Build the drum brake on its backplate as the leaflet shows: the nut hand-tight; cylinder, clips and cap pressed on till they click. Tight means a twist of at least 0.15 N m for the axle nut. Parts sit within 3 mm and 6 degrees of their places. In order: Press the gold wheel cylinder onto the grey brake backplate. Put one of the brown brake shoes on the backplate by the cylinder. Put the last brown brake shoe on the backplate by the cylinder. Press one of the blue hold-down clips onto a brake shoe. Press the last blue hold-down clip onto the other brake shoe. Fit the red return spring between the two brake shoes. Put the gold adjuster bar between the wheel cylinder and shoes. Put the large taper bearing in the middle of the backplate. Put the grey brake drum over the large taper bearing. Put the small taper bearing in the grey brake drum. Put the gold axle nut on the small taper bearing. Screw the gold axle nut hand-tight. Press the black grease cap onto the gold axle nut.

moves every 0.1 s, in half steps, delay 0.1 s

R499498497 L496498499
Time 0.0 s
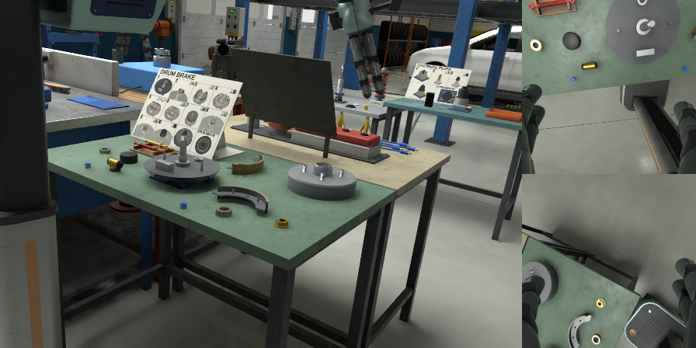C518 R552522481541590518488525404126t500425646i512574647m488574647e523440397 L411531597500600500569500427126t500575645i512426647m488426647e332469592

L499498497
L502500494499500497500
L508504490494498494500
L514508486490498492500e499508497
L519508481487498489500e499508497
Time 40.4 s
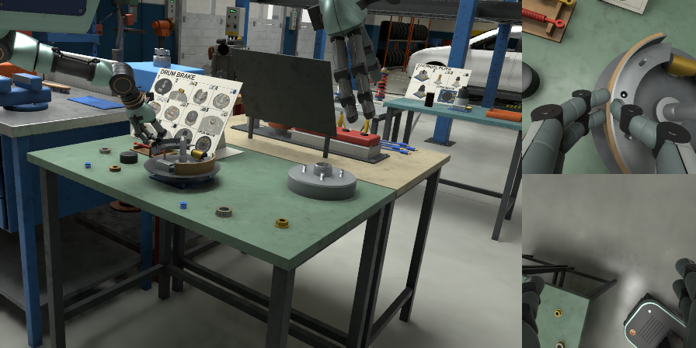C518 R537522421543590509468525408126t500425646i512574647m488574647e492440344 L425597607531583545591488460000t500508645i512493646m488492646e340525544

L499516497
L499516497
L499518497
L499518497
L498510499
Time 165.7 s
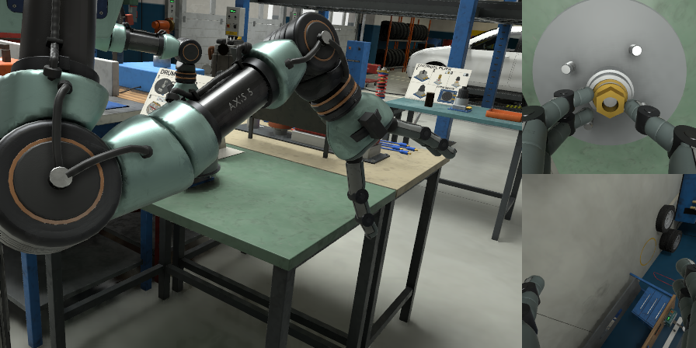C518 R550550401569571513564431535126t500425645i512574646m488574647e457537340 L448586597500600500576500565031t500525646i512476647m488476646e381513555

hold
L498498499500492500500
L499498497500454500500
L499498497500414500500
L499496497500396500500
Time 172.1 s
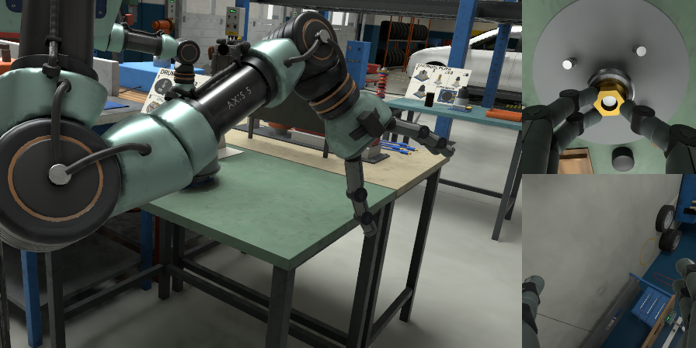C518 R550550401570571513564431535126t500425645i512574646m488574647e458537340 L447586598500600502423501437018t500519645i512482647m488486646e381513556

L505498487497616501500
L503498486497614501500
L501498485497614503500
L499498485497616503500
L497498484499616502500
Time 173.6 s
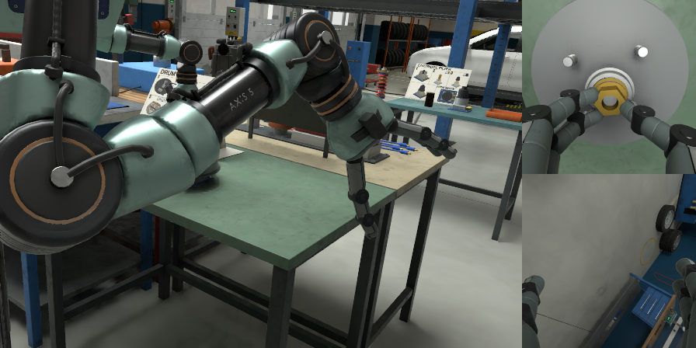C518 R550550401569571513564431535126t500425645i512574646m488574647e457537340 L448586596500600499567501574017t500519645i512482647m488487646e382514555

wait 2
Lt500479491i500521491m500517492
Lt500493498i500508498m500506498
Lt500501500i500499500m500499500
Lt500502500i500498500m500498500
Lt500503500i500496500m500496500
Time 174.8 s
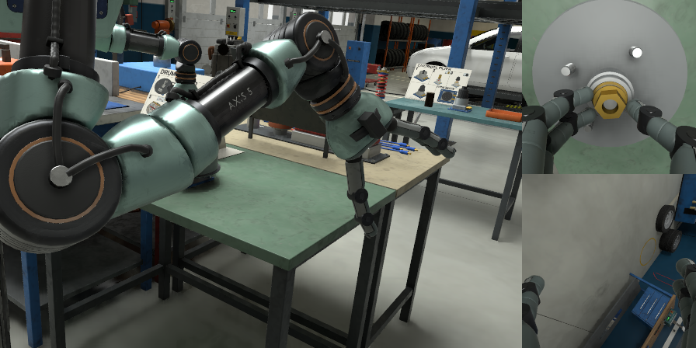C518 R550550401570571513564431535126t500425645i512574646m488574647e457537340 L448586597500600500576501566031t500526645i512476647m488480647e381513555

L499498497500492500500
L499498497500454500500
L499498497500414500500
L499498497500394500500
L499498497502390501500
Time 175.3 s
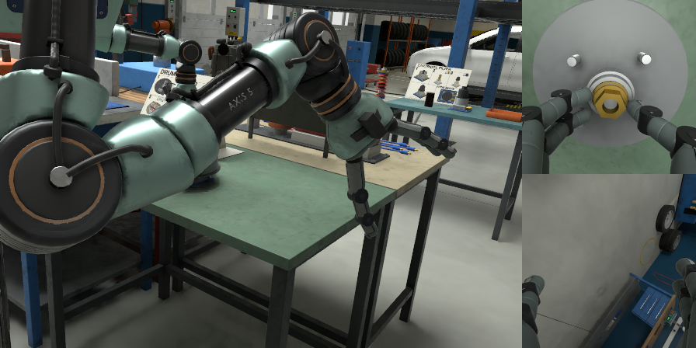C518 R550550401569571513564431535126t500425645i512574646m488574647e457537340 L448586597500600500560501580034t500527645i512475646m488475647e382514555

L499498497502388501500
L499498497500390500500
L498496499500390500500
L498496499500390500500
L499498497501390498500
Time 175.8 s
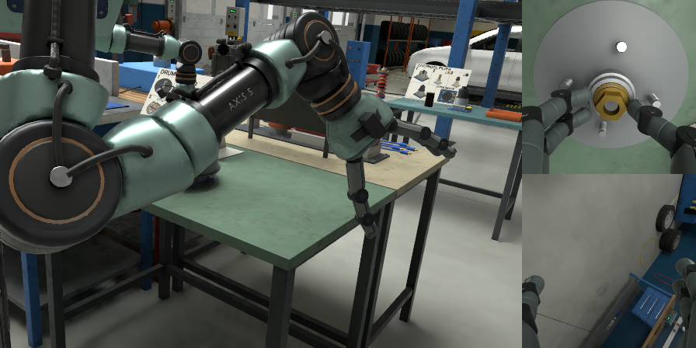C518 R550550401569571513564431535126t500425645i512574646m488574647e457537340 L448586597500600500454500589034t500526645i512475646m488475647e382514555

L499498497501388498500
L499498497500390500500
L499498497500388500500
L499498497500388500500
L498496499500390500500
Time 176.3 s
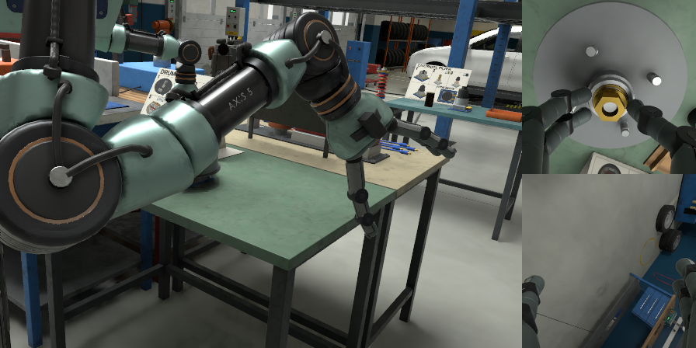C518 R550550401570571513564431535126t500425645i512574646m488574647e457537340 L448586597500600500402500519034t500526645i512475646m488475647e381513555

L498496499500390500500
L499498497500390500500
L499498497500390500500
L499498497500388500500
L499498497500390500500
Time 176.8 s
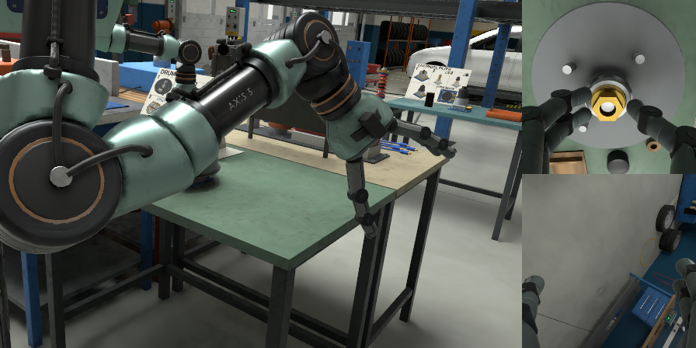C518 R550550401570571513564431535126t500425645i512574646m488574647e457537340 L448586597500600500440500420034t500526645i512475646m488475647e381513555

L499498497500392500500
L499498497500392500500
L498498499502390501500
L498498499502390501500
L499496497501390498500
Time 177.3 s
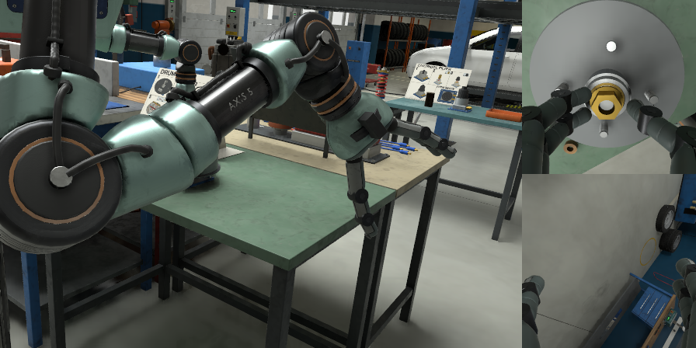C518 R550550401570571513564431535126t500425645i512574646m488574647e457537340 L448586597500600500536500407034t500526645i512475646m488475647e382514555

L499496497501388498500
L499498497500392500500
L499498497500388500500
L499498497500394500500
L498498499500418500500
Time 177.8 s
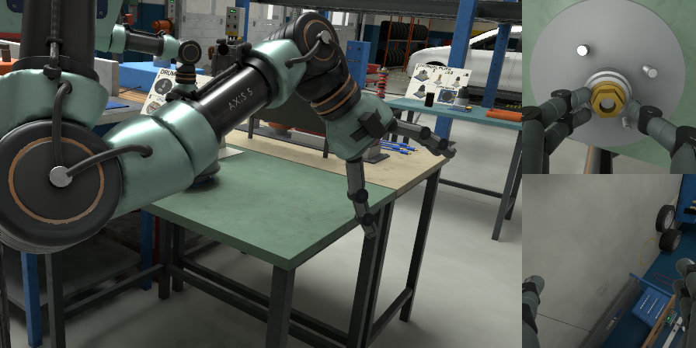C518 R550550401570571513564431535126t500425645i512574646m488574647e457537340 L448586597500600500598500480034t500526645i512475646m488475647e381513555

L499500497500446500500
L499500497500474500500
L499498497500492500500
hold
hold
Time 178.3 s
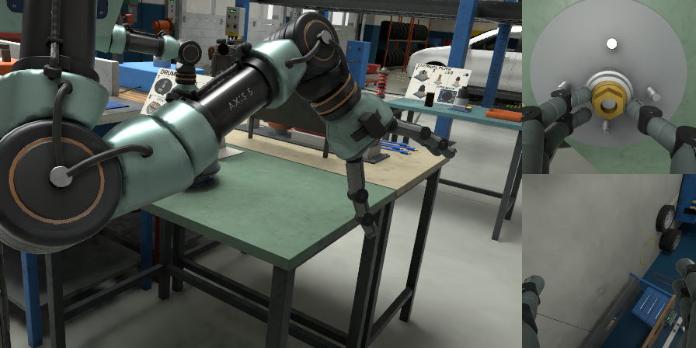C518 R550550401570571513564431535126t500425645i512574646m488574647e457537340 L448587597500600500597500524034t500526645i512475646m488475647e381514555

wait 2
Lt500495500i500504500m500505500
hold
Lt500495500i500504500m500505500
Lt500495500i500504500m500505500
Lt500495500i500504500m500505500
Lt500501500i500501500m500505500
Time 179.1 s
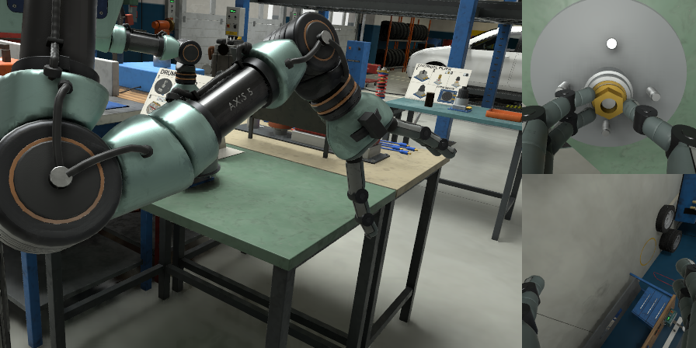C518 R550550401569571513564431535126t500425645i512574646m488574647e457537340 L448586597500600500597500524025t500522646i512479646m488480647e381514555

Lt500501500i500499500m500502500
Lt500487495i500509497m500508497
Lt500475490i500517494m500515494
Lt500478491i500516495
L498498499500524500500t500479491
L496498499500568500500t500478490i500517494m500516493
L496498499500600500500
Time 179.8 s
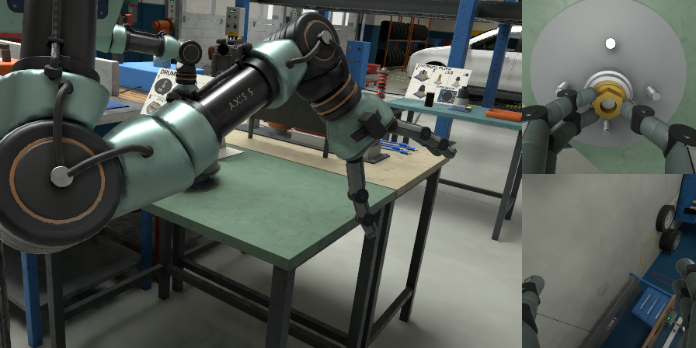C518 R550550401569571513564431535126t500425645i512574646m488574647e457537340 L448587597500600500598500518020t500519645i512480646m488483646e382514555

L498498499501612498500t500477489m500517493
L499498497501614498500t500475488i500518493m500518492
L501498498501612498500t500473487i500521492m500521491
L501498498500612500500t500471485i500522491m500523490
L501498498500616500500t500470484i500523490m500524489
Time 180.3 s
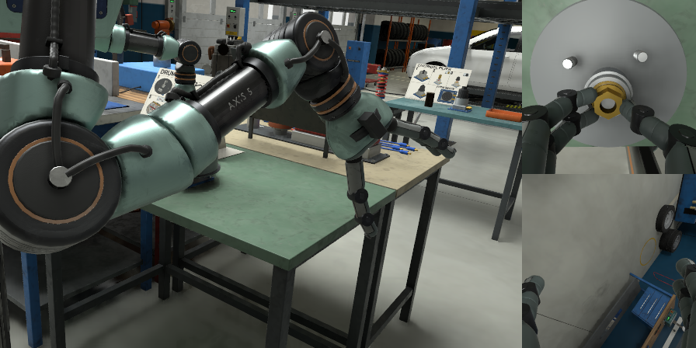C518 R550550401570571513564431535126t500425645i512574646m488574647e457537340 L447587597500600500570500429020t500519645i512480646m488483646e381514555

L501498498499612497500
L503496499499612497500
L503496497498614499500
L504496495498616499500
L504496495498614499500
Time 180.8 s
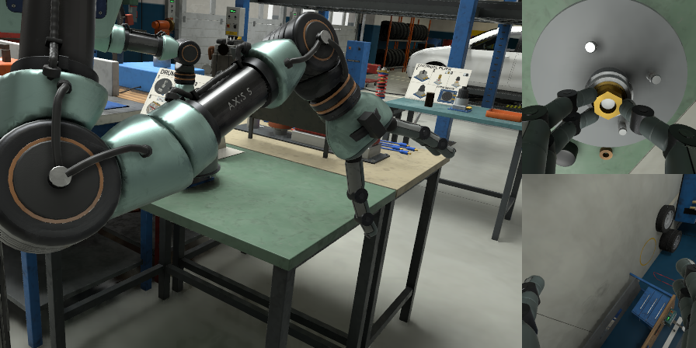C518 R550550401570571513564431535126t500425645i512574646m488574647e458537340 L447587597500600501474500403020t500518645i512481646m488483646e381514555

L504496495498614499500
L503496492498616499500
L503496492498612499500
L503496491498612499500
L501496490498612499500
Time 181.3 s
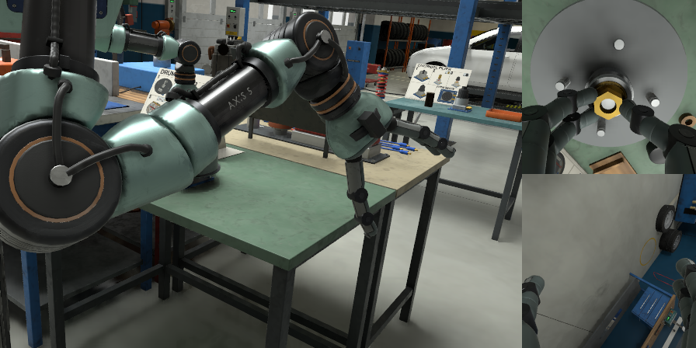C518 R550550401570571513564431535126t500425645i512574646m488574647e457537340 L447587598500600501403500474020t500518645i512481646m488483646e381513555

L501496490497616501500
L501496490499612502500
L500496489499612502500
L500496489499616502500
L497496490499616502500
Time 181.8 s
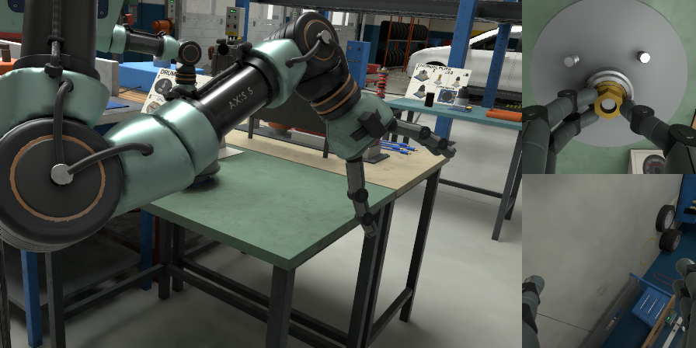C518 R550550401570571513564431535126t500425645i512574646m488574647e458537340 L448587598500600500428500569020t500519645i512481646m488483646e381513555

L497496490500614500500
L497496490499612502500
L496496492499616502500
L496496492499614502500
L496496494500614500500
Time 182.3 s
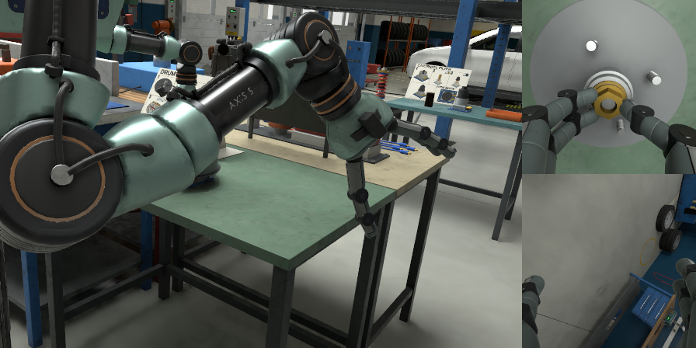C518 R550550401569571513564431535126t500425645i512574646m488574647e457537340 L448587597500600500523500597020t500519645i512481646m488483646e382514555

L496496494500586500500
L496494494502542501500
hold
hold
L495494496500500500500
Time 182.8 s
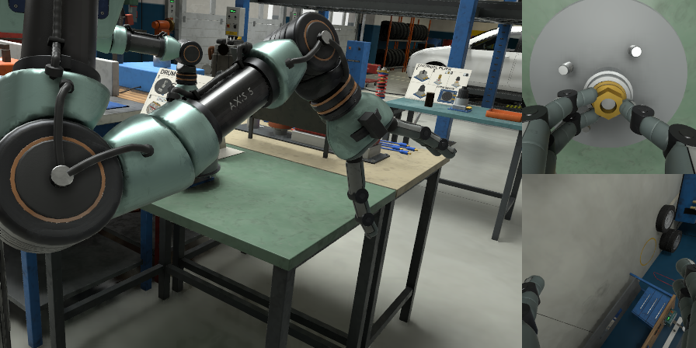C518 R550550401569571513564431535126t500425645i512574646m488574647e457537340 L448587597500600500575500566020t500519645i512481646m488483646e382514555

hold
hold
Lt500484494i500512496m500513495
Lt500501500i500501500m500501500
Lt500502500i500499500m500498500
Lt500502500i500497500m500497500
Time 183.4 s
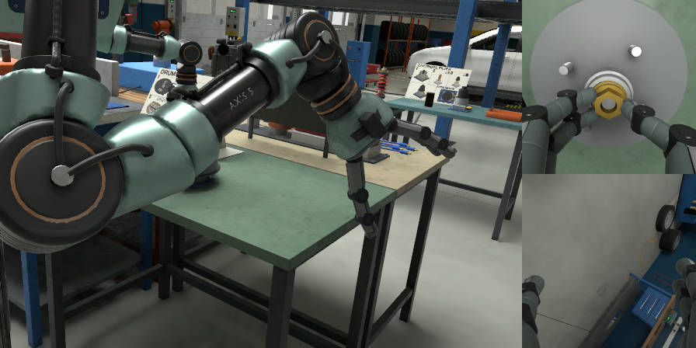C518 R550550401569571513564431535126t500425645i512574646m488574647e457537340 L448587597500600500575501566022t500521646i512480646m488483646e382514555

Lt500502500i500496500m500495500
Lt500503499i500495500m500494500
Lt500503499i500497500m500495500
Lt500503499m500496500
Lt500501500
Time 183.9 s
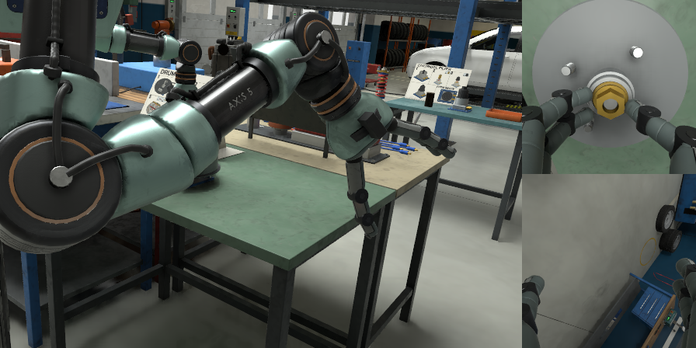C518 R550550401570571513564431535126t500425645i512574646m488574647e457537340 L448586597499600500575501566032t500525645i512476646m488477647e382514555

hold
L499498497500476500500
L499498497500436500500
L499498497500406500500
L499498497501394498500
L498498499502396501500
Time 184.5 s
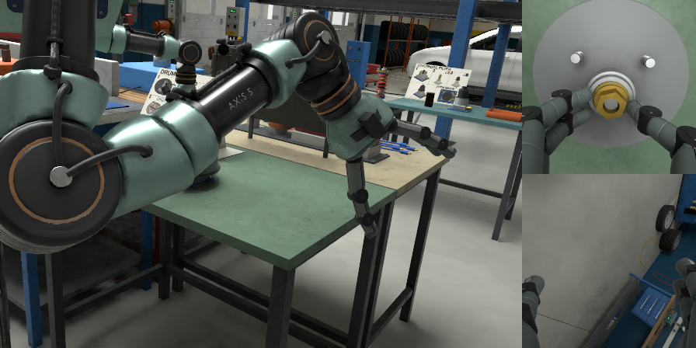C518 R550550401569571513564431535126t500425645i512574646m488574647e457537340 L448587597499600500543501590034t500526645i512475646m488475647e382514555

L498498499500394500500
L499498497500394500500
L499498497500396500500
L499496497500396500500
L499496497500394500500
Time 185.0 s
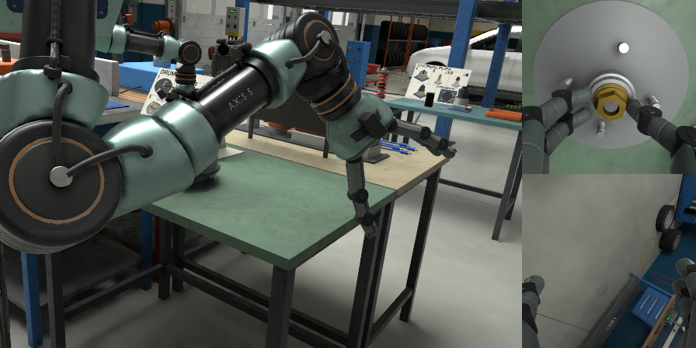C518 R550550401570571513564431535126t500425645i512574646m488574647e457537340 L448587597500600500460500592034t500526645i512475646m488475647e382514555

L499498497500396500500
L499498497500396500500
L498498499502396501500
L498498499502394501500
L499498497501396498500
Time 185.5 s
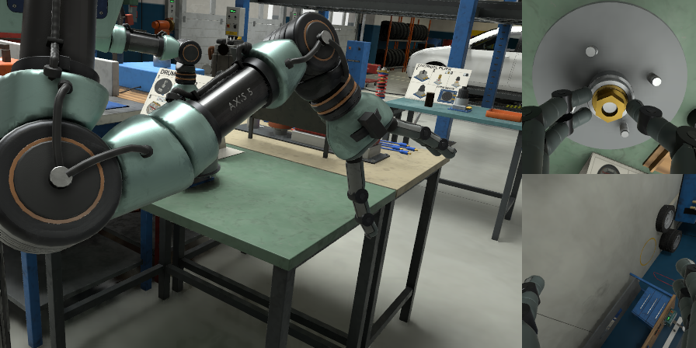C518 R550550401570571513564431535126t500425645i512574646m488574647e457537340 L448587597500600500402500518034t500526645i512475646m488475647e382514555

L499496497501394498500
L499496497500396500500
L499498497500394500500
L499498497500396500500
L498498499500394500500
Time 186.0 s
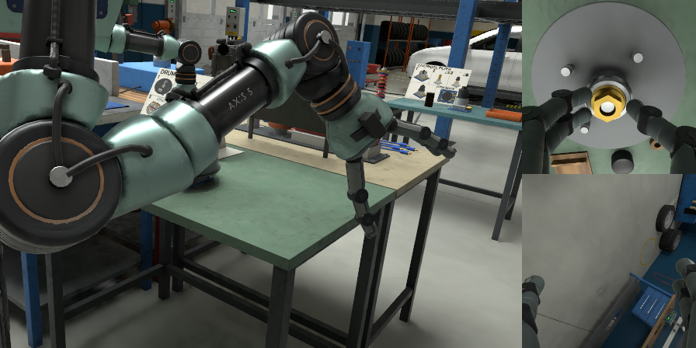C518 R550550401570571513564431535126t500425645i512574646m488574647e457537340 L448586597500600500429500430034t500526645i512475646m488475647e381514555

L498498499500392500500
L499498497500394500500
L499498497500394500500
L499498497502394501500
L499498497502394501500
